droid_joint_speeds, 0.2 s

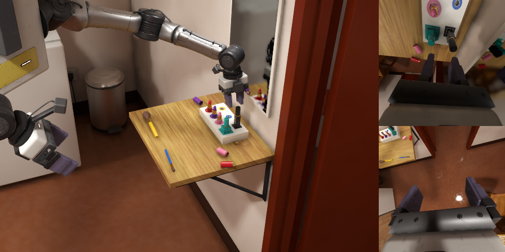R joints 58 55 -36 118 -93 79 2, 505 -225 1319, 38 56 -73, 80 -59 -4, 94. L joints 38 62 -43 67 72 -73 -39, 517 601 1001, 13 -2 -99, 58 81 6, 33. Torso joints 517. Base. Camera 1188 -824 2016, -42 69 -58, 85 52 1

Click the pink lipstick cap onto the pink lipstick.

[0.00, -0.01, -0.01, 0.00, -0.01, 0.00, 0.01, 0.00, -0.65, 0.11, 0.18, 0.75, -0.13, 0.78, 1.61, 0.64, 0.000, 0.000, 0.000, 0.00]
